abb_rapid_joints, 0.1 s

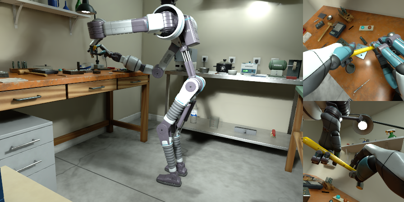R joints 52 13 -24 86 115 -24 -73, 863 52 1092, 55 78 -31, 30 16 94, 10, tips 22 41 153, 33 72 154, 9 71 154. L joints 98 36 -73 99 64 -102 117, 752 100 1067, -9 -36 -93, -53 -77 36, 0, tips 71 -123 96, 32 -67 101, 7 -68 105. Torso joints 500. Base. Camera -545 1629 1069, 43 -88 -21, -90 -44 4
T_ROB_R: MoveAbsJ [52.1,13.3,-23.7,86.1,115.2,-24.3,-73.0], vmax, fine, tool0;
T_ROB_R: g_MoveTo 10.4;
T_ROB_R: Set_thumb [22.2,40.8,153.0];
T_ROB_R: Set_index [33.4,72.2,154.5];
T_ROB_R: Set_middle [8.6,70.9,153.8];
T_ROB_L: MoveAbsJ [98.3,36.1,-73.4,99.4,64.2,-102.2,116.7], vmax, fine, tool0;
T_ROB_L: g_MoveTo 0.0;
T_ROB_L: Set_thumb [71.4,-123.1,96.3];
T_ROB_L: Set_index [32.2,-67.0,101.4];
T_ROB_L: Set_middle [7.2,-68.0,105.2];
Set_torso [500.0];
Set_base [0.0,0.0,0.0];

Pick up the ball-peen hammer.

T_ROB_R: MoveAbsJ [52.1,13.4,-23.7,86.2,115.1,-24.4,-73.2], vmax, fine, tool0;
T_ROB_R: g_MoveTo 0.0;
T_ROB_R: Set_thumb [23.1,73.8,139.0];
T_ROB_R: Set_index [30.8,56.0,148.3];
T_ROB_R: Set_middle [7.7,58.3,147.2];
T_ROB_L: MoveAbsJ [98.4,36.1,-74.5,100.3,61.7,-102.3,117.2], vmax, fine, tool0;
T_ROB_L: Set_thumb [71.5,-123.0,96.4];
T_ROB_L: Set_index [32.2,-65.0,97.4];
T_ROB_L: Set_middle [7.2,-65.9,100.2];
